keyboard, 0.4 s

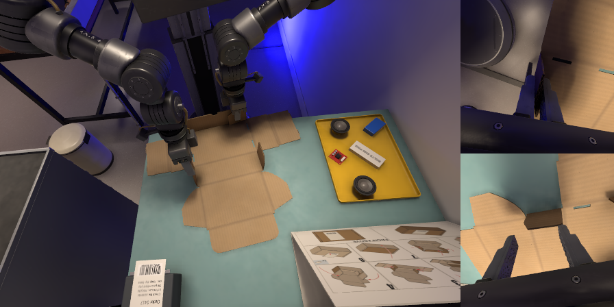R -170 572 296, 6 99 -15, -22 16 96, 57. L -32 630 509, 0 100 0, 23 0 -97, 8. Base. Camera 1522, -8 87 49, 100 9 0

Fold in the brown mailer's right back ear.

R> a3 w1 L> x8
